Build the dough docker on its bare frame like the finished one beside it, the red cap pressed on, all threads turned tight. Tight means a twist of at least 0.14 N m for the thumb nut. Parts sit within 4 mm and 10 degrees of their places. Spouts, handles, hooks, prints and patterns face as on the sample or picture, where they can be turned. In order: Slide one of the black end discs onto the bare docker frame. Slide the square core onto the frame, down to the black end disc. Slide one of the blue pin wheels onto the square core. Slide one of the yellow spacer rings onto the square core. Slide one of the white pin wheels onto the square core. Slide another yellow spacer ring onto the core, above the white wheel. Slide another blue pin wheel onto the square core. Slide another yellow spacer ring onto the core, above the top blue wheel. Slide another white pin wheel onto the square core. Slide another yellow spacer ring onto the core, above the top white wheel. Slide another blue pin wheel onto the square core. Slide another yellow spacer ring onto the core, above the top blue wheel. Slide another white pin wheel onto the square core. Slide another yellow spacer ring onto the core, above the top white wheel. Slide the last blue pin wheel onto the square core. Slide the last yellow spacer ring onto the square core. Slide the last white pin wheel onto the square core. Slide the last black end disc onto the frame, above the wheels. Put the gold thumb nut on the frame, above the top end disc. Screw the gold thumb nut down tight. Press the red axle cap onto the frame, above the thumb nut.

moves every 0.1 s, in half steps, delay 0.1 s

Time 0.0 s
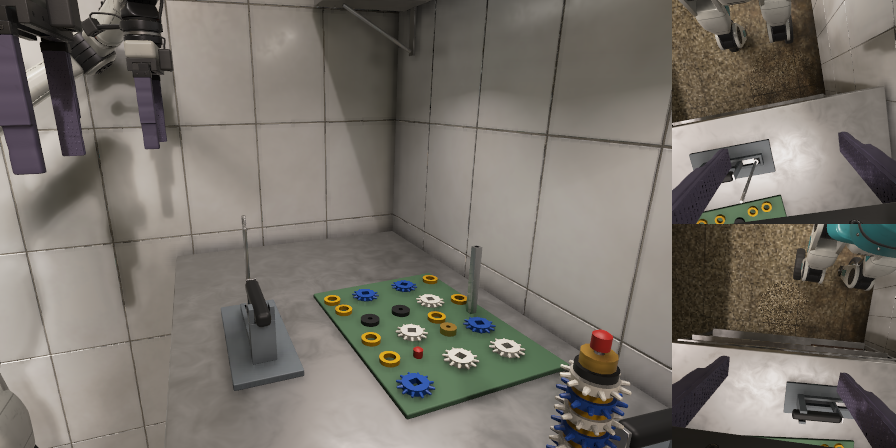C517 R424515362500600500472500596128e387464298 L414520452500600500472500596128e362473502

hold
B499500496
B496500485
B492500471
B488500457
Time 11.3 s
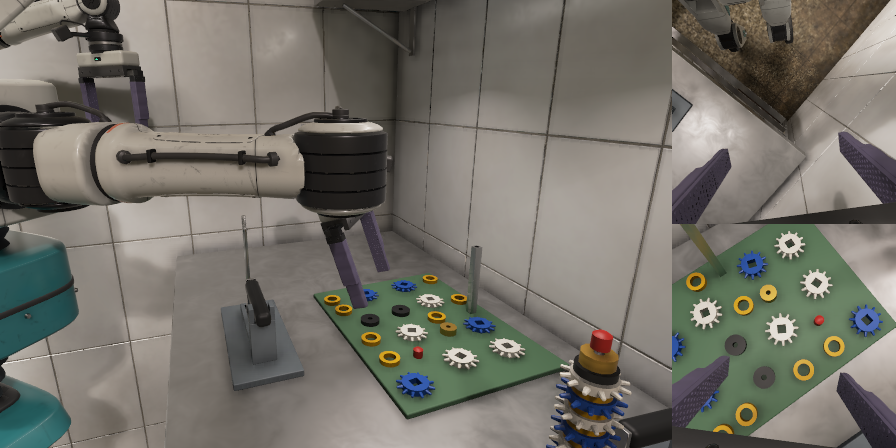C517 R516580419532595494466506406128e501515348 L381520482500600500408500539128e309473474

R505496515493478491500e502492518
R507496511493482491500e501492515
R505496508494486493500e501494515
R504496508495490496500e501494509
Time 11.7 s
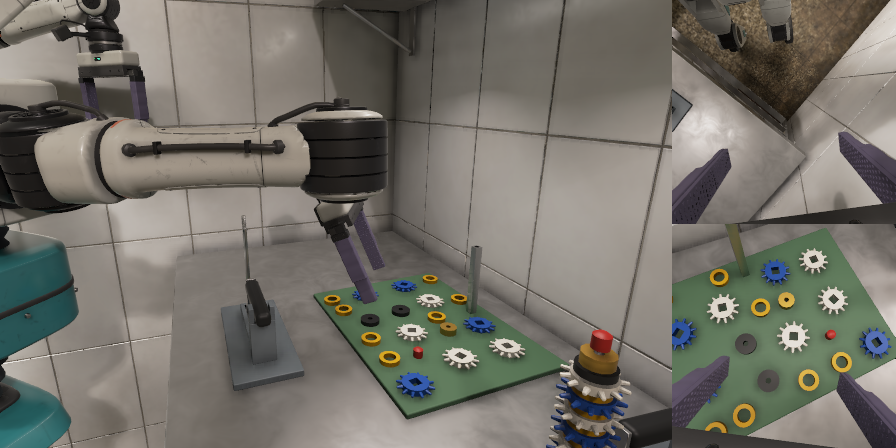C517 R517579422540592494482502402128e501512352 L381520482500600500408500539128e309472473

R502498505497494497500
R504500501499496497500
R502500501
hold
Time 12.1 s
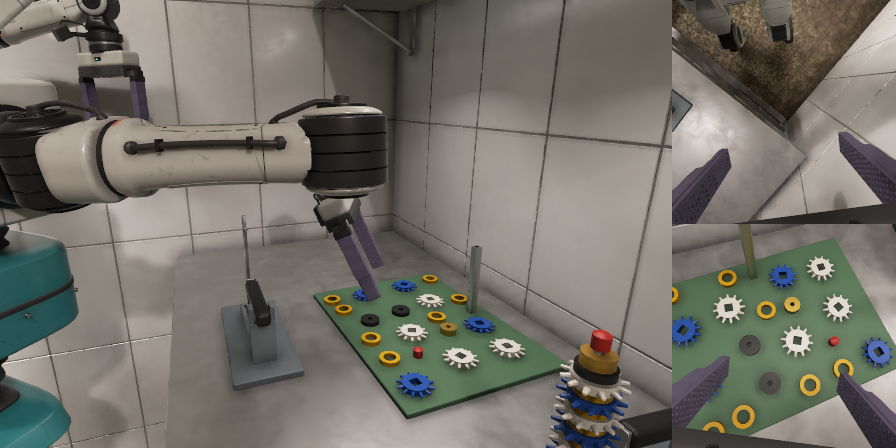C517 R517579423542591494486500401128e502512353 L381520482500600500408500539128e309472473

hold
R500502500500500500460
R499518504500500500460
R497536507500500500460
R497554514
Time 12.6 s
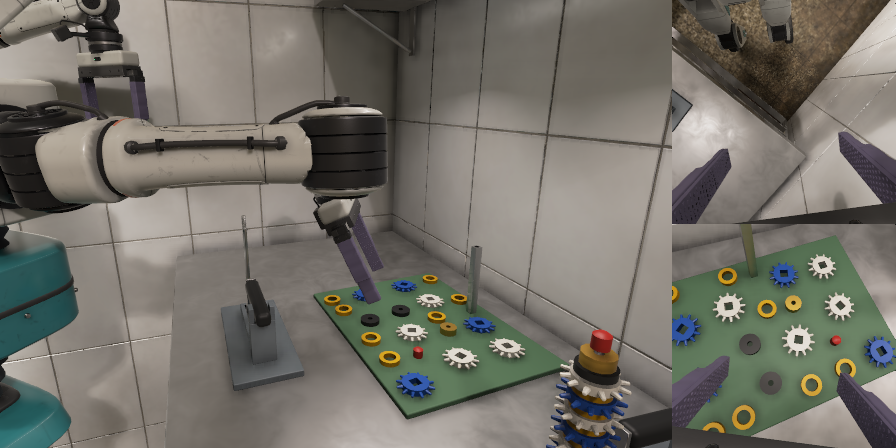C517 R517581424542591494486500401126e502512354 L381520482500600500408500539128e309472473

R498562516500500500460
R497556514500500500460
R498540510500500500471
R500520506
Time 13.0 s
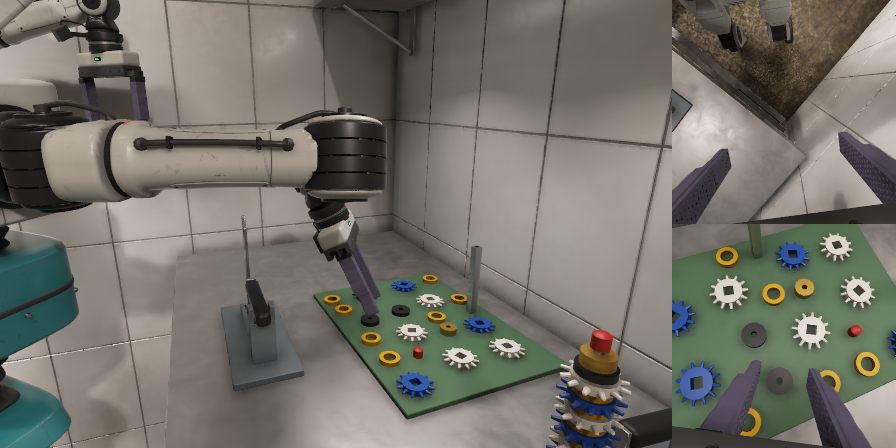C517 R517592427542591494486499401055e502515359 L381520482500600500408500539128e309472473

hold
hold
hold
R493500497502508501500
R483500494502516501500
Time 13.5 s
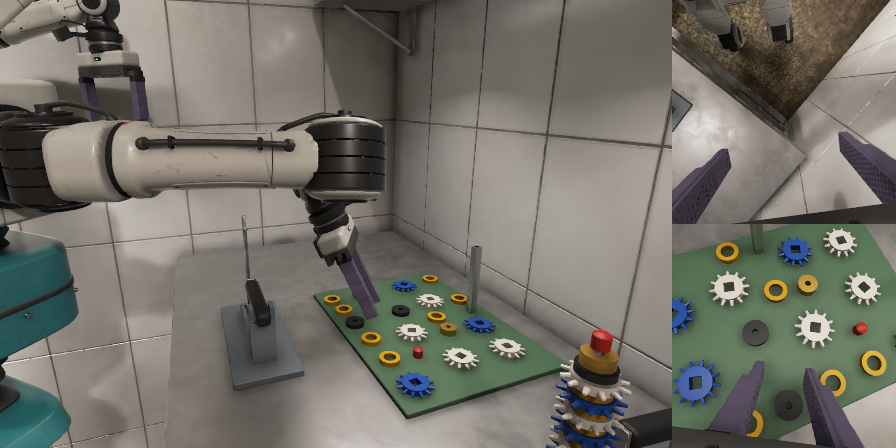C517 R517595427542591494486500401047e502515360 L381520482500600500408500539128e309472473

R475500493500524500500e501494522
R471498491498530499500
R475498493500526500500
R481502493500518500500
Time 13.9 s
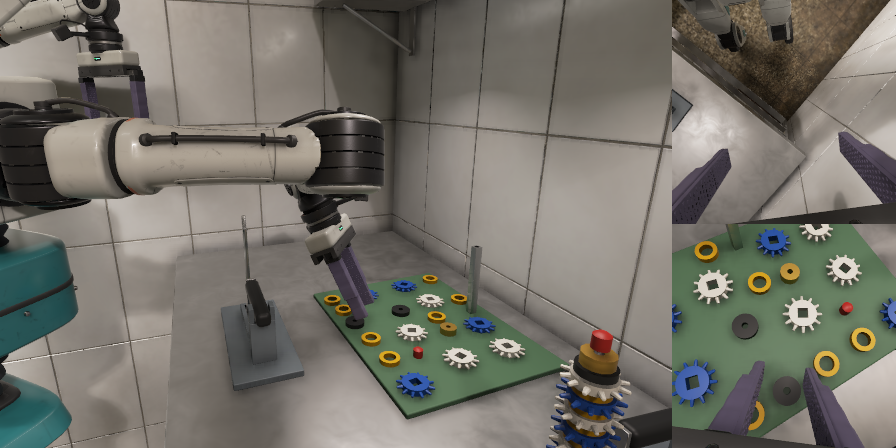C517 R512595426540591487469500405047e502514364 L381520482500600500408500539128e309472474

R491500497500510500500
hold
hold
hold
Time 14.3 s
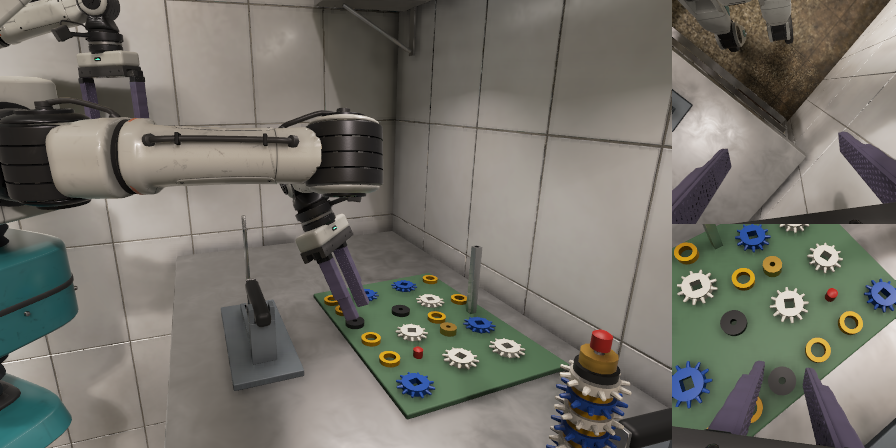C517 R509595425539591484461500408047e502515366 L381520482500600500408500539128e309472474

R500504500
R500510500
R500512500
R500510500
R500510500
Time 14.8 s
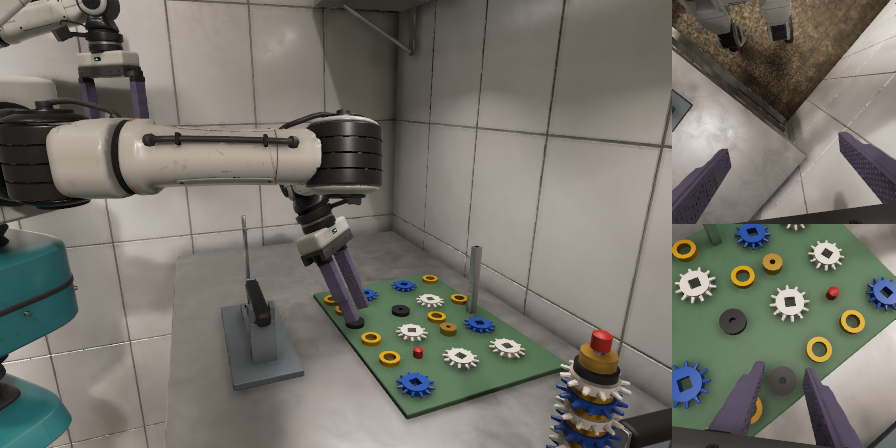C517 R509597425539591484461500408047e502515366 L381520482500600500408500539128e309472474

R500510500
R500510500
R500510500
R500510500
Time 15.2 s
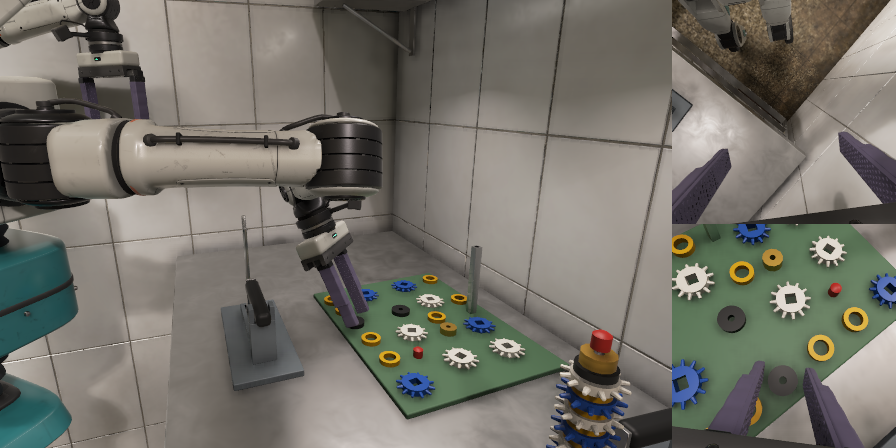C517 R509599425539591484461500408047e502516366 L381520482500600500408500539128e309472474

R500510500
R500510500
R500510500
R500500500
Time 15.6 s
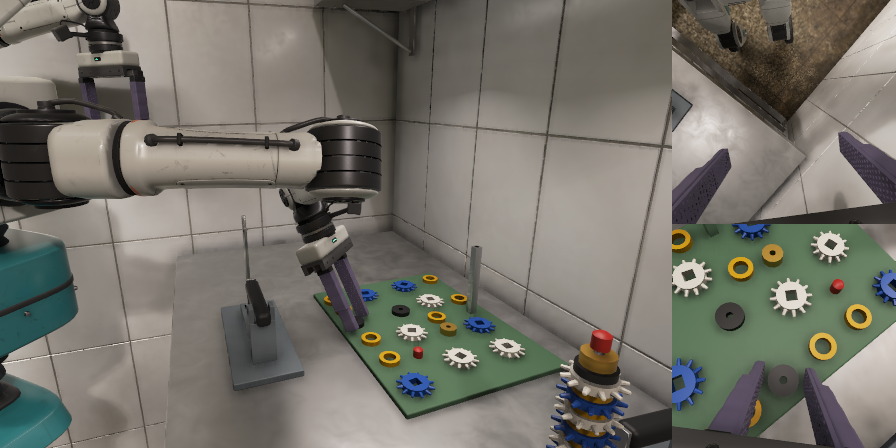C517 R509601425539591484461500408047e502517367 L381520482500600500408500539128e309472474

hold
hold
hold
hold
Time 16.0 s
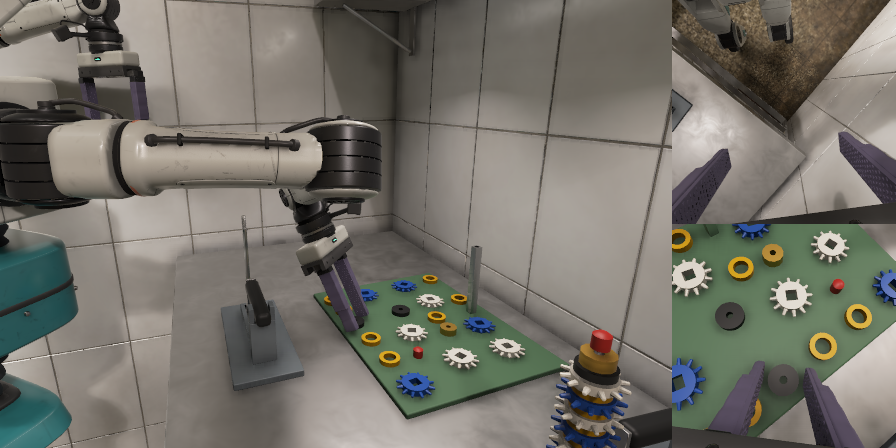C517 R509601425539591484461500408047e502517367 L381520482500600500408500539128e309472474

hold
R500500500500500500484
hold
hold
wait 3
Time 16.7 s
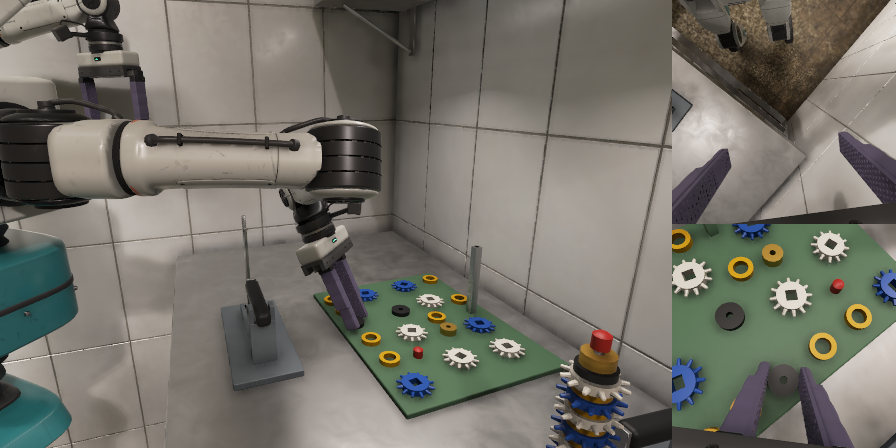C517 R509601425539591484461500408035e502517367 L381520482500600500408500539128e309472474

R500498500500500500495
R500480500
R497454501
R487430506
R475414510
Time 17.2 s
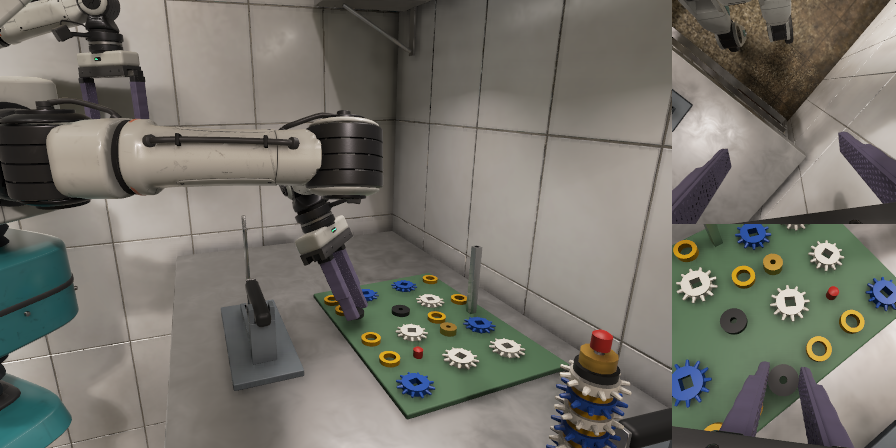C517 R509594425539591484461501408035e502515366 L381520482500600500408500539128e309472474

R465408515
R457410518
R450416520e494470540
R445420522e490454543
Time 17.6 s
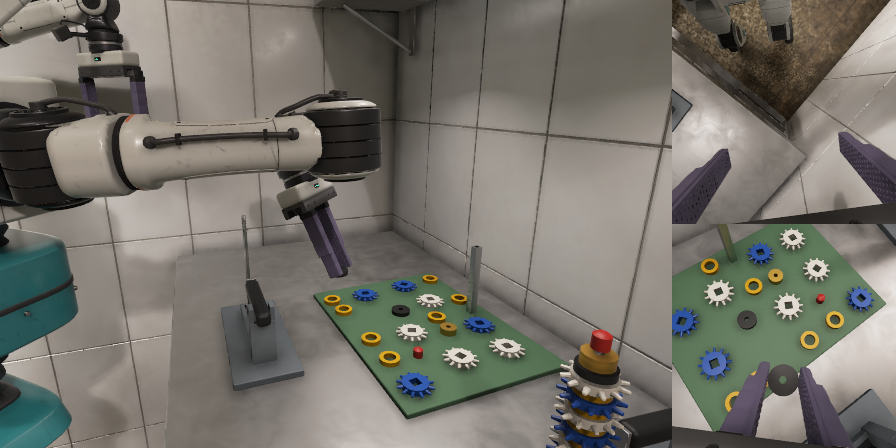C517 R500574429539591484461501408035e502510368 L381520482500600500408500539128e309472474

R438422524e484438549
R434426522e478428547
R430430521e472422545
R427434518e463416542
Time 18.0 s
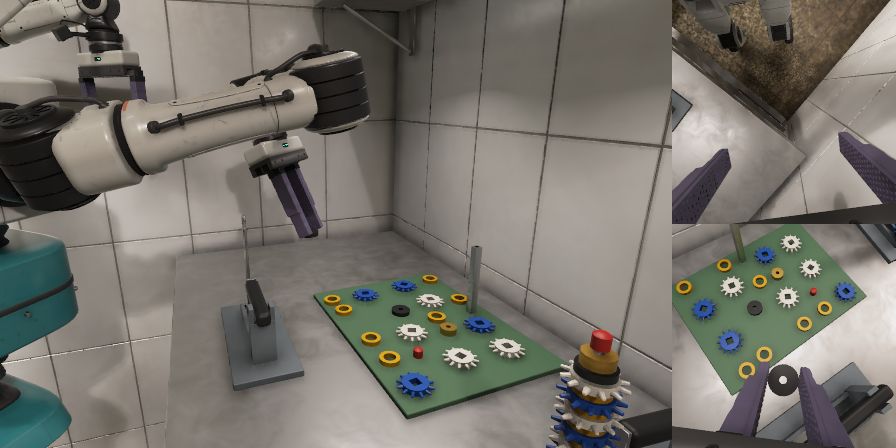C517 R486557434539590484461501408035e498498378 L381520482500600500408500539128e309472474

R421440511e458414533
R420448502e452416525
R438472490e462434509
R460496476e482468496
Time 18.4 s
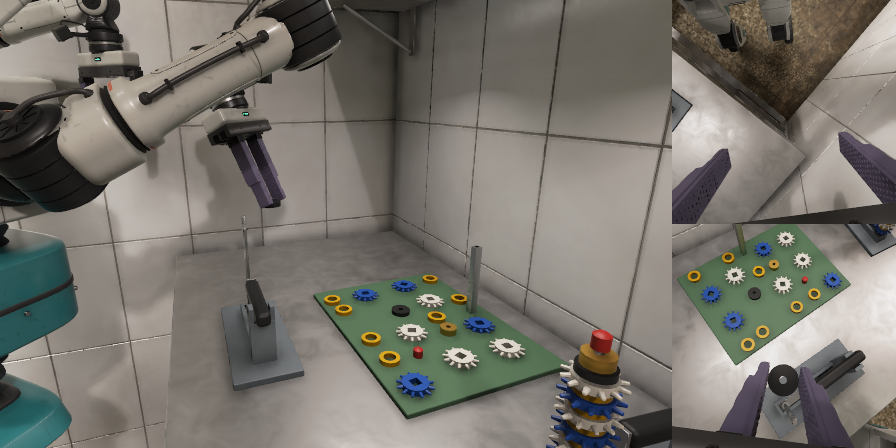C517 R469544435540590484461501408035e489479386 L381520482500600500408500539128e309472474

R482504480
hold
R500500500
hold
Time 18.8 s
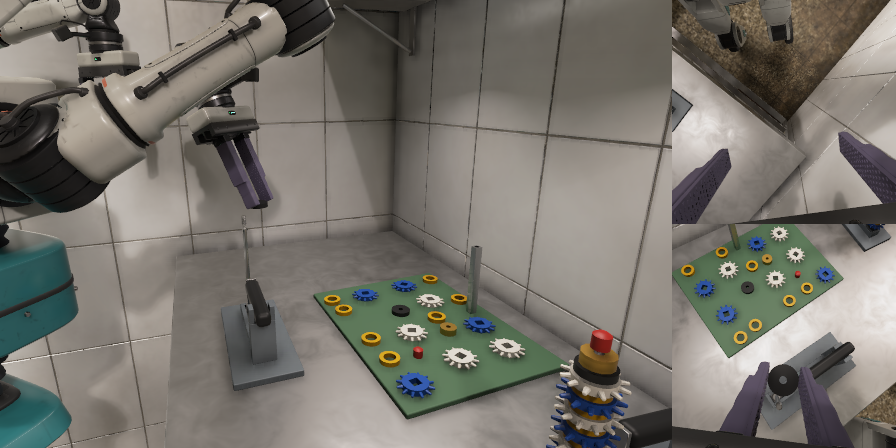C517 R466544432539591484461500408035e487474385 L381520482500600500408500539128e309472474

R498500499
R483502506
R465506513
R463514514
